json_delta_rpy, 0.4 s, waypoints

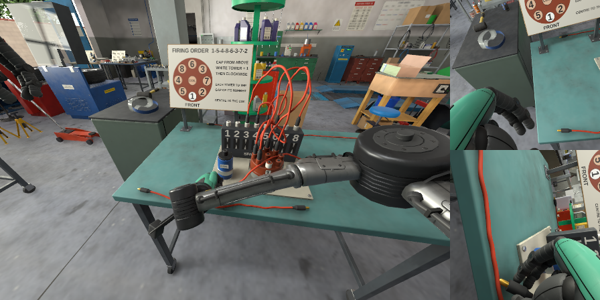R 503 24 828, 26 -49 -83, 93 37 7, 12, tips 15 32 125, 24 58 126, 6 60 125, -10 40 65, -21 39 59. L 459 349 1162, -6 -30 -95, -98 -18 12, 24, tips 15 -27 124, 23 -66 125, 7 -66 125, -10 -40 66, -22 -39 60. Base. Head 0 22. Camera 192 0 1229, 82 0 -57, 0 -100 0

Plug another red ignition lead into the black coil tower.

{"right": {"position": {"x": -0.2, "y": 0.2, "z": 0.0}, "grip": 0.00, "thumb": {"thumb_x": 2.5, "thumb_y": 23.3, "thumb_z": -8.9}, "index": {"index_x": -2.4, "index_y": -10.1, "index_z": -4.4}, "middle": {"middle_x": -1.0, "middle_y": -9.9, "middle_z": -4.8}, "ring": {"ring_x": 0.2, "ring_y": 0.2, "ring_z": -2.7}, "little": {"little_x": 0.5, "little_y": 0.0, "little_z": -2.9}}, "left": {"position": {"x": -0.1, "y": -0.1, "z": 0.0}, "grip": 0.24, "thumb": {"thumb_x": -0.3, "thumb_y": 0.1, "thumb_z": -0.2}, "index": {"index_x": 0.0, "index_y": 0.0, "index_z": -0.4}, "middle": {"middle_x": 0.0, "middle_y": -0.1, "middle_z": 0.1}, "ring": {"ring_x": -0.1, "ring_y": -0.1, "ring_z": -0.7}, "little": {"little_x": 0.6, "little_y": 0.5, "little_z": -0.3}}, "head": {"pan": 0.1, "tilt": 0.1}}
